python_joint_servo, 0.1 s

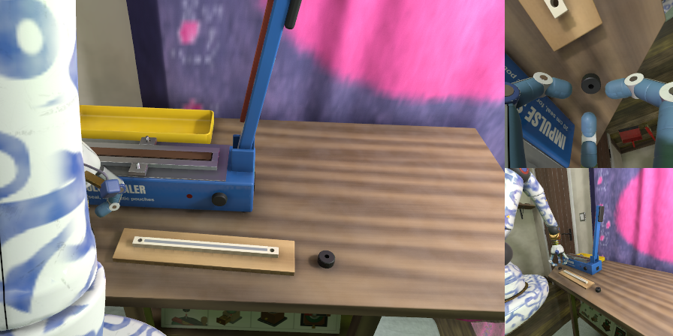R joints 7 17 39 131 -19 37 -82, 358 156 36, 1 0 -100, -62 79 -1, 39, tips 0 -28 133, 24 14 133, -24 14 133. Torso joints 447. Base. Camera -34 -162 527, 75 12 -65, 18 -98 3
arm.servo_j([0.127, 0.304, 0.682, 2.280, -0.334, 0.642, -1.435])
arm.gripper.move(0.039)
arm.move_thumb(0.000, -0.028, 0.133)
arm.move_index(0.024, 0.014, 0.133)
arm.move_middle(-0.024, 0.014, 0.133)
torso.move(0.447)
base.move(0.000, 0.000, 0.000)

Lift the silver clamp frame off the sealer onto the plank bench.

arm.servo_j([0.164, 0.222, 0.673, 2.195, -0.210, 0.778, -1.319])
arm.gripper.move(0.067)
arm.move_thumb(0.000, -0.044, 0.147)
arm.move_index(0.037, 0.022, 0.146)
arm.move_middle(-0.037, 0.022, 0.146)
